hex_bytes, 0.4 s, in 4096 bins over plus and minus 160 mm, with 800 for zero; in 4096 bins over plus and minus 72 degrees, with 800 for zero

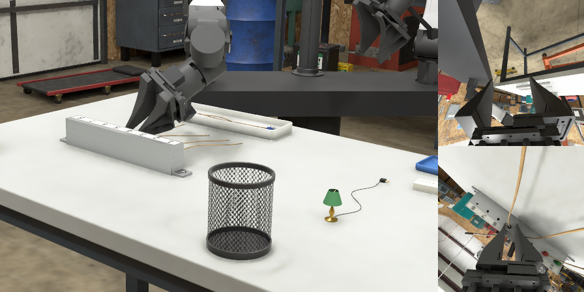R -139 359 1214, -74 51 -44, 67 53 -52, 20. L 359 280 1645, -61 78 -11, 33 13 -93, 75. Camera 389, 1 30 96, 100 -3 0

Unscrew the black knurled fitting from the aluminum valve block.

8757D9801624813A5DBD37FF800801800800800000
